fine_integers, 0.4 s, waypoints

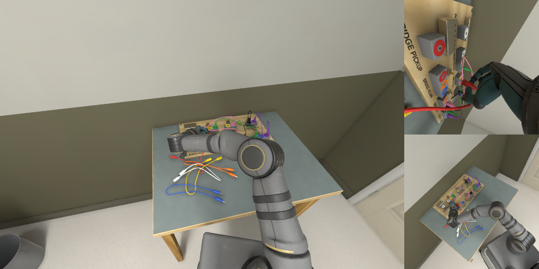R 561 211 96, 31 -79 -53, 94 33 5, 2, tips 16 28 90, 16 47 92, 6 38 53. Base. Camera 20 171 653, 69 10 -71, 15 -99 0
56079,21133,9621,12998,17749,-6611,160,1563,2826,9011,1648,4728,9240,569,3766,5265,0,0,0

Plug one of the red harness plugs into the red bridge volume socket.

56451,20646,7328,12434,17649,-7179,0,1577,3310,8817,1650,4087,8935,568,3765,5251,-1,-4,0
